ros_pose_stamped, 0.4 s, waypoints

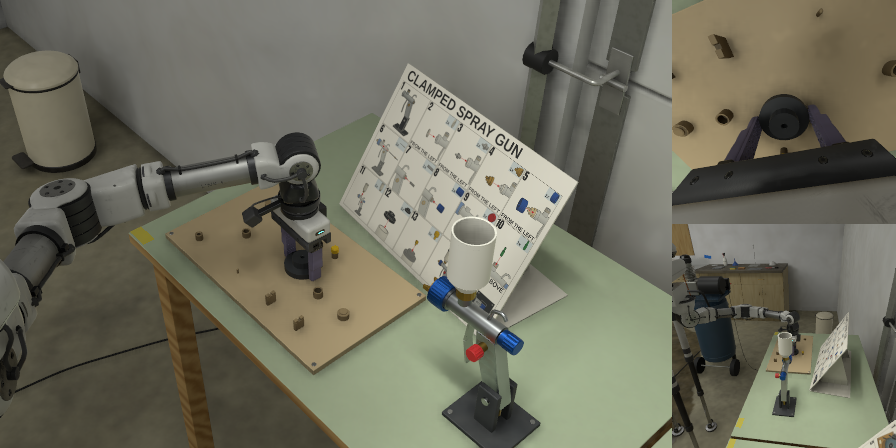R 831 -47 14, 1 0 -100, 33 94 0, 65. Base. Camera -36 -702 1030, 63 42 -65, 55 -83 -1
pose: {position: {x: 0.8309, y: -0.0473, z: 0.0139}, orientation: {x: 0.167, y: 0.986, z: 0.001, w: 0.003}}
gripper: {position: 0.0652}
base: {forward: 0.0000, left: 0.0000, turn_left: 0.000}

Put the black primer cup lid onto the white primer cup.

pose: {position: {x: 0.8308, y: -0.0471, z: 0.0278}, orientation: {x: 0.167, y: 0.986, z: -0.002, w: 0.006}}
gripper: {position: 0.0583}
base: {forward: -0.0001, left: -0.0001, turn_left: 0.000}
